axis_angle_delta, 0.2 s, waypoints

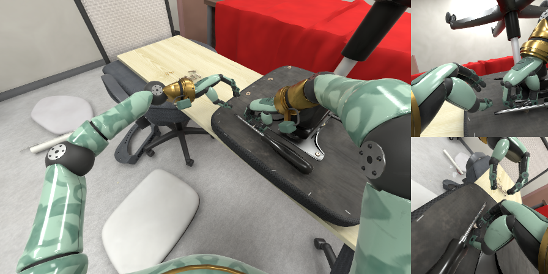R 465 -122 57, 0 0 -100, 74 68 0, 0, tips 15 30 90, 16 44 91, 5 36 56. L 508 -56 120, -6 -78 -62, -74 45 -50, 24, tips 13 -21 105, 20 -57 105, 5 -58 105. Camera 132 3 416, 63 2 -78, 4 -100 0

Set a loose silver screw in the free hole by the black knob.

right position: 0.3 -0.2 0.1; rotation: -0.30 -0.67 -0.68 0.1; thumb: 0.0 0.2 -0.1; index: 0.0 -0.2 -0.1; middle: 0.0 0.0 0.1
left position: 0.0 0.0 0.0; gripper: 2.4; thumb: 0.0 0.1 0.0; index: 0.0 0.0 0.0; middle: 0.0 0.0 0.0
